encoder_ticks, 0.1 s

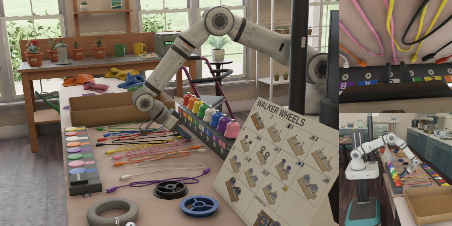R joints -83 58 82 -11 84 -10, 161 465 825, 11 -70 -70, 99 16 0, 23. Torso joints 492. Base. Camera -1252 827 1302, 95 -20 -26, -22 -97 -4
1103,2709,2980,1919,3008,1933,23,492,0,0,2048

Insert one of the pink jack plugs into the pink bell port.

1104,2717,2985,1918,2993,1935,23,492,0,0,2048
